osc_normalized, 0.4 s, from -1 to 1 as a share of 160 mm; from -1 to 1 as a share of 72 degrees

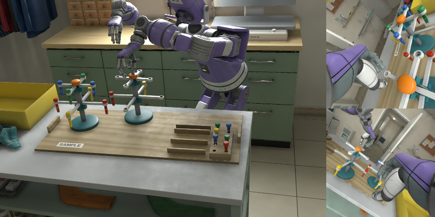R 354 -322 305, 31 22 -93, 76 53 38, 46, tips 15 16 124, 24 77 125, 6 77 125, -10 40 66. L 550 -10 271, 15 22 -96, -97 22 -10, 27, tips 15 -26 124, 24 -68 125, 7 -68 125, -10 -40 66. Base. Camera 1511 1238 934, -59 -65 -48, -70 71 -9

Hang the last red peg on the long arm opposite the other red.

[0.000, 0.000, 0.000, 0.000, 0.000, 0.000, 0.05, 0.000, 0.000, 0.000, 0.000, 0.000, 0.000, 0.000, 0.000, 0.000, 0.000, 0.000, 0.000, -0.055, 0.581, -0.165, -0.049, 0.027, -0.002, 0.44, 0.000, 0.000, 0.000, 0.000, 0.000, 0.000, 0.000, 0.000, 0.000, 0.000, 0.000, 0.000, 0.000, 0.000, 0.000]
